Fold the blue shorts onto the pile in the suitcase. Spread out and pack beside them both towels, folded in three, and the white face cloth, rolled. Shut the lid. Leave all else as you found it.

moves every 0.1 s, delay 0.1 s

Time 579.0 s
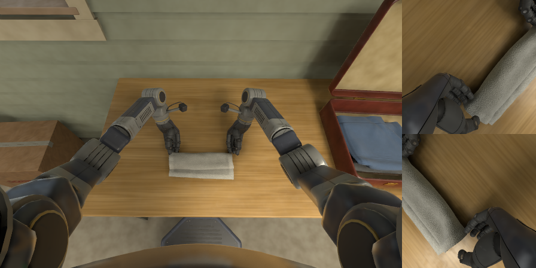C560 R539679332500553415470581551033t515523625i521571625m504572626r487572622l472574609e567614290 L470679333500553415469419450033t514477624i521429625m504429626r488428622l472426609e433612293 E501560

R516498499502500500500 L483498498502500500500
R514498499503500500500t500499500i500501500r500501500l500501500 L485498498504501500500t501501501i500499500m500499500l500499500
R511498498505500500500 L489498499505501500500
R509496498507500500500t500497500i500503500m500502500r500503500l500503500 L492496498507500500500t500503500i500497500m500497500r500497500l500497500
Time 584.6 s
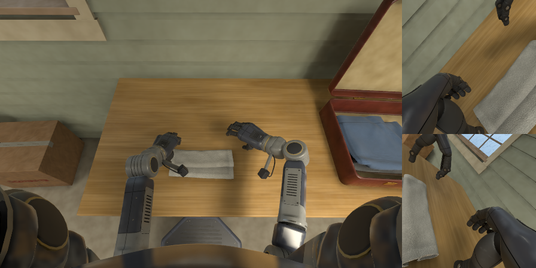C560 R538664338476590537426459553069t515505625i521589625m504589626r487589622l473590609e548630235 L476666326500599513468512406070t515496625i521411626m504411626r488411622l472409609e466623219 E501560

R503502509505488505500
R502503508505488505500
R502503508505488505500
R502504508505489505500
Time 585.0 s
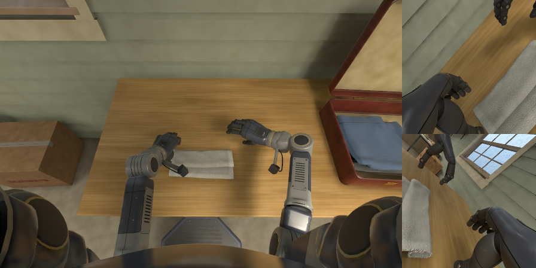C560 R538665343463585538420450534069t515505625i521589625m504589626r487589622l473590609e555631244 L476666326500599513468512406070t515496625i521411626m504411626r488411622l472409609e466623219 E501560

R502505507504490505500
R502505507504490504500
R501504507504490504500
R501504506504491504500
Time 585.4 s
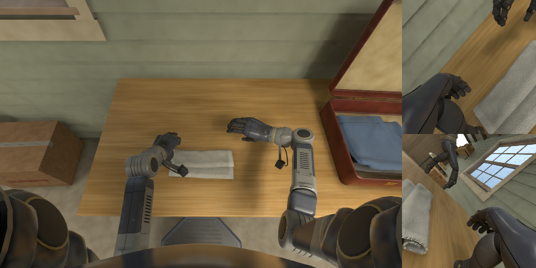C560 R539667346451580536420443518069t515505625i521589625m504589626r487589622l473590609e563630254 L476666326500599513468512406070t515496625i521411626m504411626r488411622l472409609e466623219 E501560

R501504506504492504500
R501505505503492503500
R500504505503493502500
R500504504503494502500
